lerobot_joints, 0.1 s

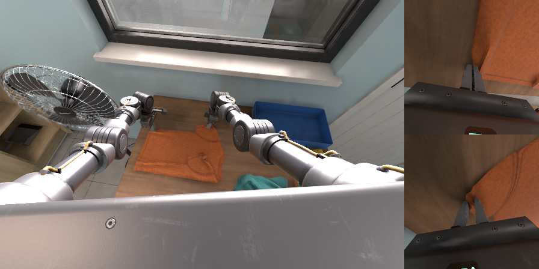R joints 43 -14 5 25 2 -70 104, 602 -68 15, -5 22 -97, -98 16 9, 15. L joints 42 3 -7 29 -26 -77 -74, 596 245 14, -12 3 -99, -97 20 12, 2. Torso joints 882. Base. Camera 114 -4 800, 48 -3 -88, -6 -100 0
{"right_j1.pos": 42.9, "right_j2.pos": -13.9, "right_j3.pos": 5.3, "right_j4.pos": 25.0, "right_j5.pos": 1.9, "right_j6.pos": -69.8, "right_j7.pos": 103.7, "right_grip.pos": 14, "left_j1.pos": 42.3, "left_j2.pos": 2.7, "left_j3.pos": -7.0, "left_j4.pos": 29.4, "left_j5.pos": -25.9, "left_j6.pos": -77.2, "left_j7.pos": -73.7, "left_grip.pos": 2, "t1.pos": 882.3, "forward.pos": 0.0, "left.pos": 0.0, "turn_left.pos": 0.0}

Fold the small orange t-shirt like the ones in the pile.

{"right_j1.pos": 42.5, "right_j2.pos": -14.0, "right_j3.pos": 5.2, "right_j4.pos": 25.3, "right_j5.pos": 2.0, "right_j6.pos": -69.8, "right_j7.pos": 103.7, "right_grip.pos": 9, "left_j1.pos": 42.7, "left_j2.pos": 2.7, "left_j3.pos": -7.2, "left_j4.pos": 28.2, "left_j5.pos": -25.3, "left_j6.pos": -76.3, "left_j7.pos": -74.3, "left_grip.pos": 4, "t1.pos": 882.0, "forward.pos": -0.2, "left.pos": 0.0, "turn_left.pos": 0.0}
